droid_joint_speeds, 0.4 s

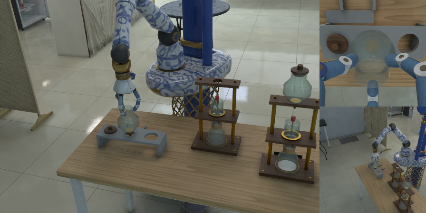R joints 7 35 31 101 -23 50 -48, 513 134 195, 0 0 -100, 14 99 0, 45, tips 0 -32 146, 25 14 146, -27 16 146. Torso joints 509. Base. Camera 1404 1160 957, -64 -60 -49, -66 75 -7

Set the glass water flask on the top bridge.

[-0.02, -0.27, 0.12, -0.04, 0.17, 0.29, 0.01, 0.79, 0.000, 0.000, 0.000, 0.000, 0.000, 0.000, 0.000, 0.000, 0.000, 0.000, 0.000, 0.000, 0.000]
